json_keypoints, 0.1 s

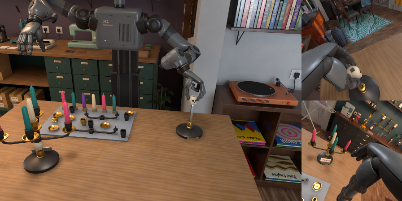R 522 -299 1254, 15 13 -98, 99 -8 14, 96, tips 17 -13 122, 29 106 123, 6 107 125, -18 107 121. L 501 466 1064, 33 -1 -94, 1 -100 1, 31, tips 17 -21 124, 25 -67 124, 6 -69 124, -14 -42 57. Camera 1568 350 1557, -89 -8 -44, -11 99 3
{"right": {"points": [504.1, -314.5, 1371.8, 465.0, -294.5, 1246.0, 579.5, -303.3, 1262.4], "thumb": [16.9, -12.7, 121.9], "index": [29.1, 106.0, 123.5], "middle": [5.6, 107.0, 124.6], "ring": [-18.0, 106.8, 121.1]}, "left": {"points": [460.8, 466.7, 1176.8, 501.3, 440.6, 1064.1, 500.6, 491.2, 1063.4], "thumb": [16.6, -21.0, 123.7], "index": [25.3, -66.8, 124.4], "middle": [5.6, -69.4, 123.6], "ring": [-13.5, -42.4, 56.8]}}

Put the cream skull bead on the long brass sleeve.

{"right": {"points": [504.1, -314.6, 1371.8, 465.0, -294.6, 1246.0, 579.5, -303.5, 1262.4]}, "left": {"points": [460.8, 466.8, 1173.7, 501.3, 448.1, 1060.8, 500.8, 483.7, 1060.4], "thumb": [18.0, -37.0, 120.1], "index": [24.9, -61.4, 122.9], "middle": [5.6, -60.2, 120.4], "ring": [-13.3, -41.6, 57.2]}}
